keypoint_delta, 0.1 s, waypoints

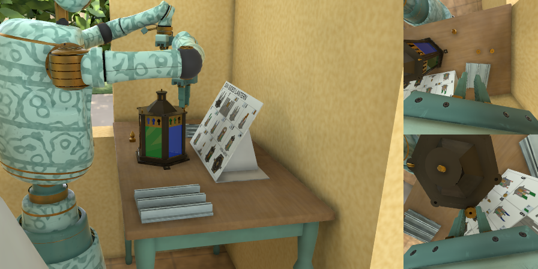R -56 337 1483, 0 100 0, 42 0 91, 25. L -154 235 1789, -1 100 0, 20 0 98, 17. Base. Camera 1336, 1 29 96, 100 -2 0

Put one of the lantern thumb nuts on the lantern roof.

R499503500525499506477499494 L500500498500500502499500502 B500500500
